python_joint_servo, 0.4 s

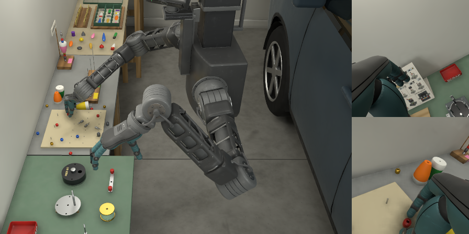R joints 52 43 -77 83 24 -78 123, 613 -318 25, 21 10 -97, 40 -92 0, 11, tips 15 29 124, 15 65 125, 6 43 74, -10 40 66. L joints -10 85 60 104 90 -104 10, 382 529 552, 0 0 -100, -100 0 0, 96, tips 15 12 123, 21 -106 124, 4 -106 125, -13 -107 122. Torso joints 456. Base. Camera 375 1339 1389, -14 -75 -65, -99 15 4
right.servo_j([0.904, 0.744, -1.346, 1.453, 0.413, -1.354, 2.145])
right.gripper.move(0.011)
right.move_thumb(0.015, 0.029, 0.124)
right.move_index(0.015, 0.065, 0.125)
right.move_middle(0.006, 0.043, 0.074)
right.move_ring(-0.010, 0.040, 0.066)
left.servo_j([-0.170, 1.482, 1.049, 1.820, 1.568, -1.809, 0.176])
left.gripper.move(0.096)
left.move_thumb(0.015, 0.012, 0.123)
left.move_index(0.021, -0.106, 0.124)
left.move_middle(0.004, -0.106, 0.125)
left.move_ring(-0.013, -0.107, 0.122)
torso.move(0.456)
base.move(0.000, 0.000, 0.000)

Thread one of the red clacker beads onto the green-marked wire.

right.gripper.move(0.000)
right.move_thumb(0.015, 0.036, 0.124)
right.move_index(0.016, 0.056, 0.126)
right.move_middle(0.007, 0.044, 0.073)
